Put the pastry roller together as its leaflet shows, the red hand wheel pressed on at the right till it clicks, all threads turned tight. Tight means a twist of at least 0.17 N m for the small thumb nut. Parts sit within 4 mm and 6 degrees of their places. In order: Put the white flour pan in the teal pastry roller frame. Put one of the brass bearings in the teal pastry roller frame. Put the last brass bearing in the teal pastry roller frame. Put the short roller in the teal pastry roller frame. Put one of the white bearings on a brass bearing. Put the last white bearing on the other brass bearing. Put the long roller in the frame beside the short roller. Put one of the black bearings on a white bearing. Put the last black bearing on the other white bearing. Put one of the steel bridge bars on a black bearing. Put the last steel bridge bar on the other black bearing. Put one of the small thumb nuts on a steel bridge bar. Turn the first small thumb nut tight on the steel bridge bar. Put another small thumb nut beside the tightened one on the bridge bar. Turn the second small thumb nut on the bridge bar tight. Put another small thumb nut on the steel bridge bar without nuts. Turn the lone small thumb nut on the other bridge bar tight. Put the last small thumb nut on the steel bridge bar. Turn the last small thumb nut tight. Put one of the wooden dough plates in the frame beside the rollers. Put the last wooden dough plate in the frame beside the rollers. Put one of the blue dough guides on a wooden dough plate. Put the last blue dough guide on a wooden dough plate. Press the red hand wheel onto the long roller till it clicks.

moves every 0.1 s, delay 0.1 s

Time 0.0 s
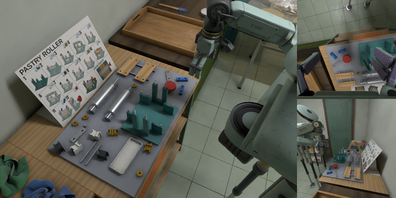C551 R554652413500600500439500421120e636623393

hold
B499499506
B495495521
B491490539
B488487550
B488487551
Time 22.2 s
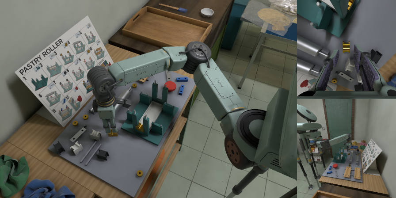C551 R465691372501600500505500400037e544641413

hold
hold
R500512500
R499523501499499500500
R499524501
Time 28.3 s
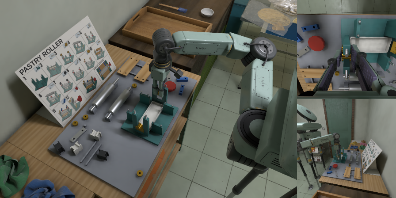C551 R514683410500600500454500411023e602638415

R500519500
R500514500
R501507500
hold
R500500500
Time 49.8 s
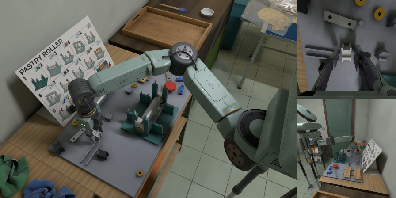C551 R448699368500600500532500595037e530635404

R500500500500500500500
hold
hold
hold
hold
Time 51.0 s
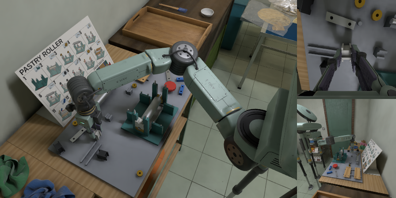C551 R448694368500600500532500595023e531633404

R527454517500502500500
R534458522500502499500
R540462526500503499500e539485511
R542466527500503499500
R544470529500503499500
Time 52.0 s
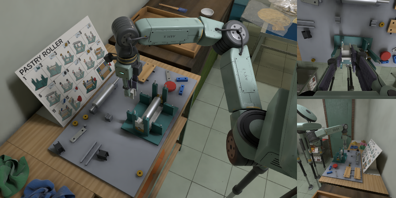C551 R486658392499600500541500591023e573618412

R550490532500504499500
R548497531500504499500
R538512526
R524525516500501499500
R511528508
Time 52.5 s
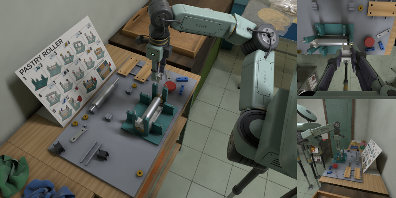C551 R511655408499600500546501589023e597622411

R504521502
R501511500
R500504500
hold
hold
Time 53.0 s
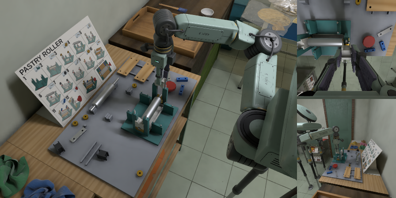C551 R514664410500600500546500589023e601626412

hold
R499501500
R499503500
R500504500
R500505500
R500505500
R500504500
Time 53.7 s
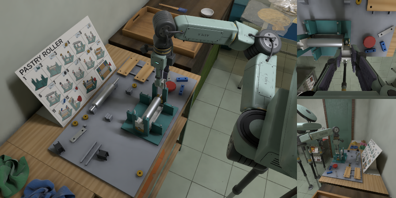C551 R513666410500600500546500589023e601627412

R500502500
R500501500
hold
hold
R500507500
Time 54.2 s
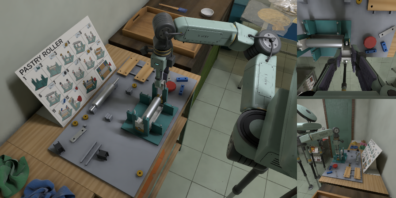C551 R513667410500600500546500589023e601628412

R500516500
R500523500
R500526500
R500526500
R500523500
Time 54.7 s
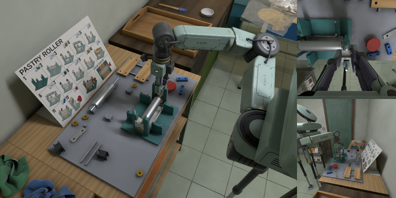C551 R513677410500600500546500589023e602632414

R500517500
R500510500e501508502
R500504500
hold
hold
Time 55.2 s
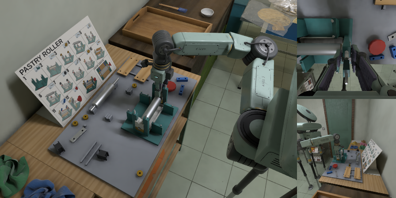C551 R513683410500600500546500589023e603636415

R500501500499500500510
R500501500499500500507
hold
hold
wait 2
R500484500
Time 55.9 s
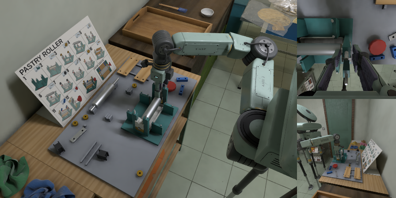C551 R513683410500600499546501589030e603636415

R500467500
R498453500500502500500
R494448501500505500500
R478458503500515500500
R462474506500526500500
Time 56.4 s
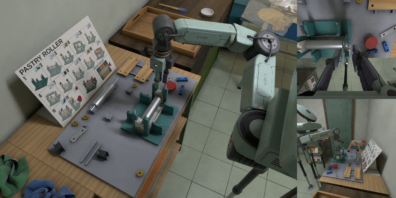C551 R512666410500600499549501587030e600628413

R453494507500533499500
R451507507500535499500
R451516507501535500500
R451521507501534501507e456505502
R451525507501534501500e455512503
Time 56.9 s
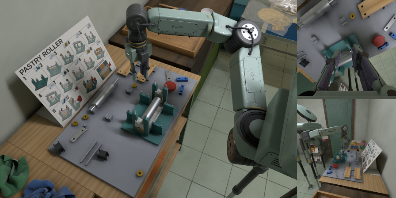C551 R490663413501600499588500548030e578618411

R450529508501535501500e454512500
R450531507501536500500
R450533507501535501506
R453534507501533501500
R456535507501531501509
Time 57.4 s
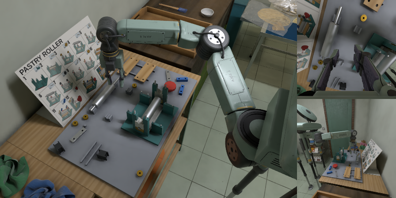C551 R464677417501600499599499488040e554624411

R468531505501523501500
R480525503501515501500
R491514502
R497505501
hold
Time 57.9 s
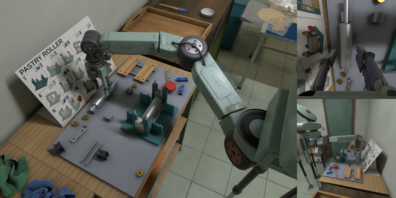C551 R450690419500600500589500454049e539631408

R500501499500500500500
R500502500
R500509500
R500517500
R500520500
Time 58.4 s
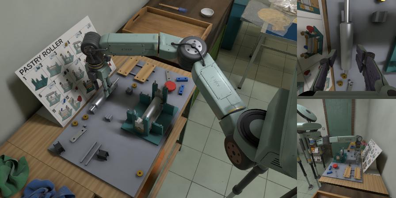C551 R449693419500600500589500454049e539631408

R500518500
R500515500
R500511500
R500506500
hold
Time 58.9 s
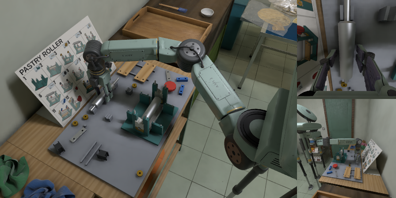C551 R449701419500600500589500454049e539635409

hold
R500500500500500500476
hold
hold
hold
hold
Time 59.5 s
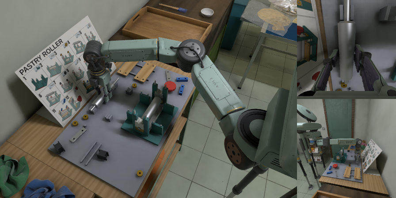C551 R449701419500600500589500454035e539635409

hold
hold
hold
hold
hold
R501489500
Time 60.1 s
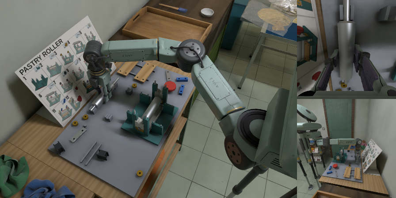C551 R449701419500600500589500454035e539635409

R504477498
R513463493
R524456488
R534455483e535477505
R540459480e538487508
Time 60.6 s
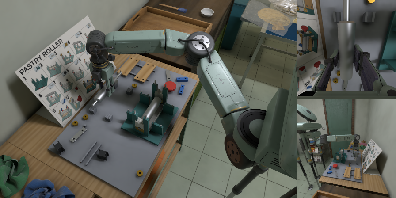C551 R456686416499600500589501454035e545628409

R543463478e540488507
R545465477e539493507
R546468476e539495505
R547470476e540491501
R549473474
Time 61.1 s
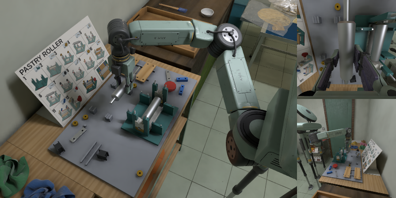C551 R479668404499600501589501454035e566622413

R551478474
R548493475
R542509479
R526525486
R510534494e509517507
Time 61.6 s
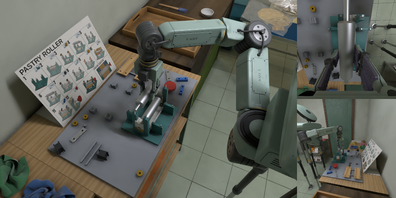C551 R503665391499600501589501454035e588618411

R501531499
R500521500
R500509500
hold
hold
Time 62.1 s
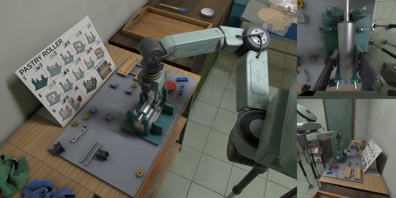C551 R504677391500600500589500454035e591624413

hold
R500503500
R500509500
R500511500
R501510500
R501508500
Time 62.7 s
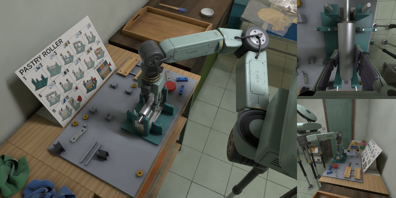C551 R503680391500600500589500454035e591625414

R500506500
R500503500
hold
R500500500
hold
R500499500
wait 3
R500500500500500500510
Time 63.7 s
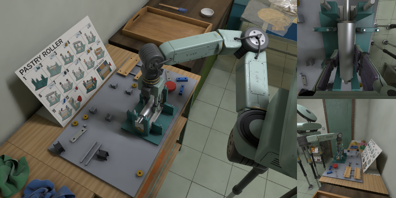C551 R504683391500600500589500454035e591626414

R500500500500500500508
hold
hold
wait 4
R500498500
hold
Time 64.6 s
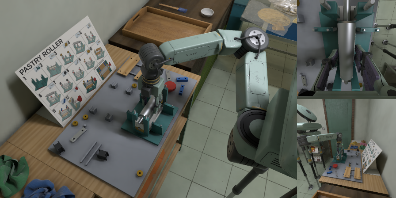C551 R504683391500600500589500454043e591626414

hold
hold
R499485499500499500500
R496470496500496500500
R486461486500485500500
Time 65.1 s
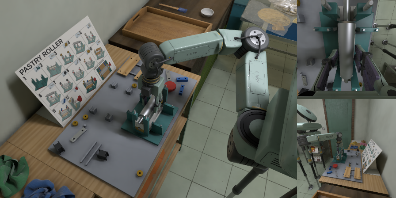C551 R503680391500600500589500454043e591625414

R476460476500473500500
R468469469500466500500
R467482467500464500500
R466491466500462500500e449506499
R466497467500462500500
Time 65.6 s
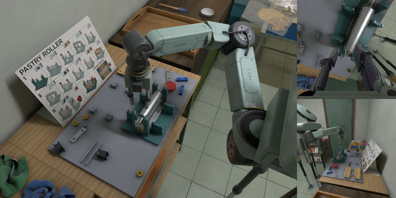C551 R491663379500600500600500498043e573620412

R466503467500462500500
R466507467500462501495
R466511467500463501500
R466516467500463501500
R467524467500463501500
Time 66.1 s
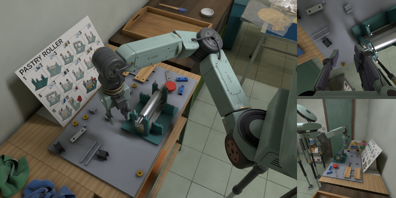C551 R473665361500600500578500563038e547625409

R468532468499464501500
R473543474499471500500e467529490
R480551482500479500500e476531494
R490547491500489501500e489527500
R497537497
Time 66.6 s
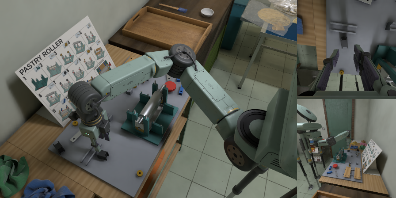C551 R458684347501600500531500595038e527637403

R500521500
R500507501
hold
hold
hold
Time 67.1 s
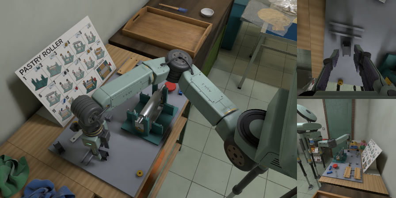C551 R457694346500600500528500596038e527643403

hold
R500501500
hold
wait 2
R500506500
R500512500
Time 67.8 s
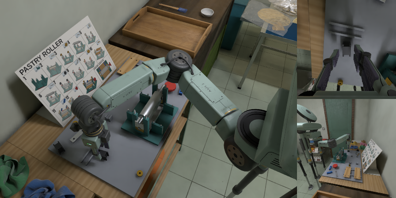C551 R457694346500600500528500596038e527643403

R501514500
R500511500
R500506500
hold
hold
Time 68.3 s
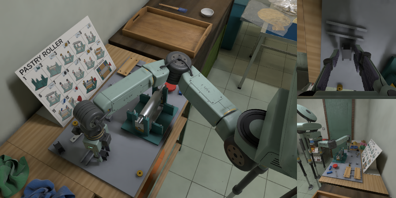C551 R458699346500600500528500596038e527645404

R500500500500500500478
hold
hold
hold
hold
hold
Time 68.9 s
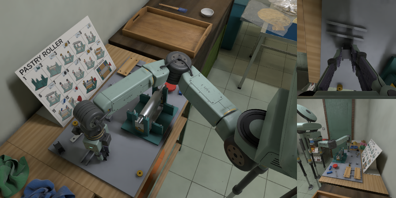C551 R458699346500600500528500596023e527645404

hold
hold
R500500500500500500490
hold
hold
hold
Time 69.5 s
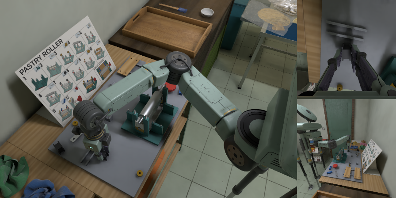C551 R458699346500600500528500596023e527645404

hold
R500489500
R501477501
R505463504
R511454508500501500500
R518450513500503500500
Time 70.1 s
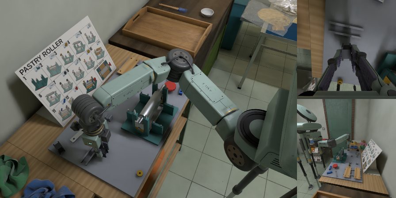C551 R458691347500600500528500596023e528641404

R524451517500504500500
R529453521500505499500
R533457524500505499500e532484511
R537462526500506499500e537485512
R540467529500506499500e548476509
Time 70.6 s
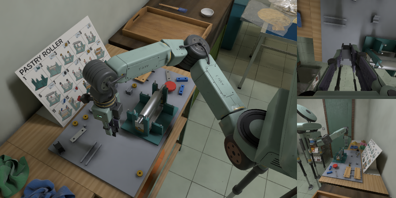C551 R471666356499600500535500594023e541629408

R543474531500507499500e553478508
R542484530500507499500
R532505523500505499500
R520524515500503499500
R509529507
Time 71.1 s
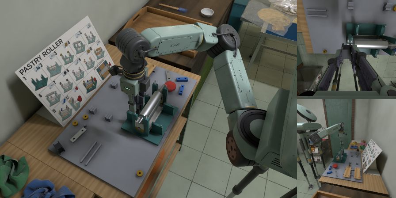C551 R492655370499600500545501589023e566624413

R502520502
R500511500
hold
hold
R500500500
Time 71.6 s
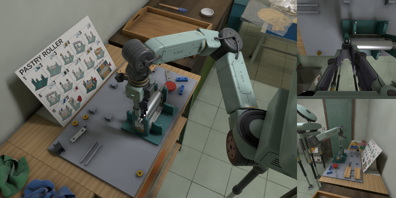C551 R494665372500600500546500589023e569628416

hold
R500502500
R500503501
R500504501
R500504500
R500505500
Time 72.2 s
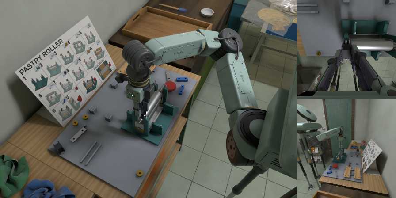C551 R494666372500600500546500589023e569629416

R500504500
R500503500
hold
R500500500
hold
R500500500
R500505500
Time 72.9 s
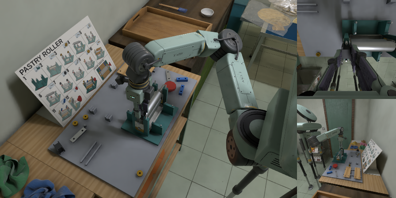C551 R494667372500600500546500589023e569630416

R500511500
R500514500
R500513500
R500511500
R500508500
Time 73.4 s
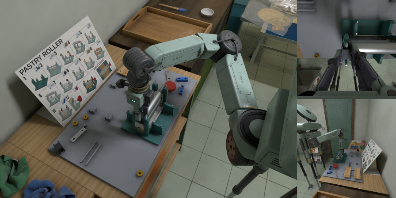C551 R494673372500600500546500589023e570632417

hold
hold
hold
R500501500500500500510
R500501500500500500507
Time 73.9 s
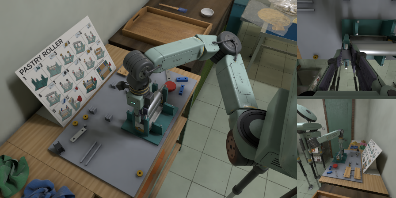C551 R494674372500600500546500589023e570633417

hold
hold
hold
hold
R500484500
R498467500
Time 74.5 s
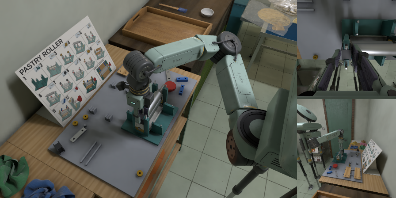C551 R494674372500600500546500589030e570633417

R486458497500502500500
R472462493500504500500
R456478489500506500500e456483485
R444497487500507500500
R439513486500507500500
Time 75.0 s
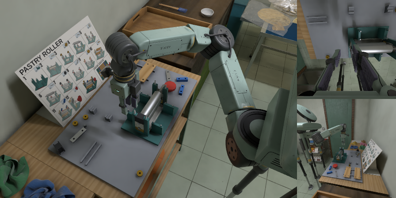C551 R481658369500600499552500585030e559623412

R440520485500507500500
R441524485501508501500
R442526486501508501500
R444528487500507501500
R444531487500507502507
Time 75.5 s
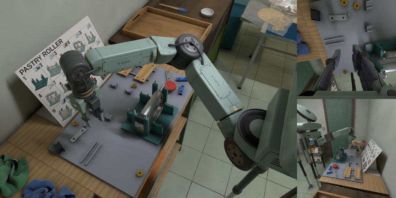C551 R450668362501600500563499578030e532624401

R444533487501507502500
R445534487501507501500
R447535487500507501500
R453534489500506502500
R464530492501504502500
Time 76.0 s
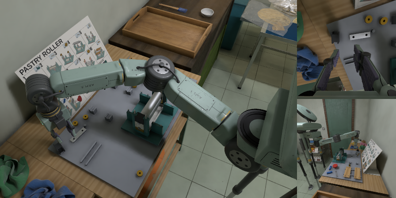C551 R422685356501600499572500570037e509633384

R477524495501503501500
R489514498
R496506499
hold
hold
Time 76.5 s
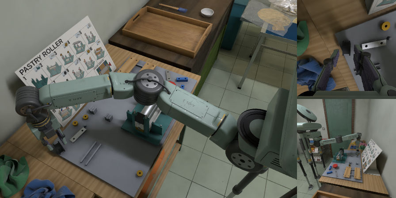C551 R414693354501600500574500567037e501640375

R499508501
R499514501501500501500
R500516501
R500513500
hold
